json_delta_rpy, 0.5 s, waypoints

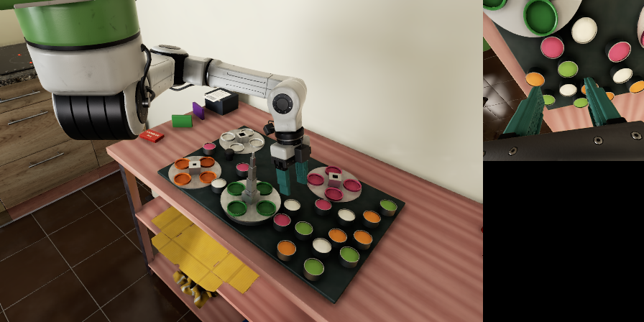R 700 -130 166, -2 -25 -97, 100 -7 0, 56. Base. Camera 165 -450 684, 58 55 -59, 70 -71 2

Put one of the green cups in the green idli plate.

{"arm": {"position": {"x": 5.9, "y": -50.7, "z": -83.4}, "rotation": {"roll": 11.8, "pitch": -0.6, "yaw": -3.6}}, "base": {"forward": 0.1, "left": 0.0, "turn_left": 0.0}}
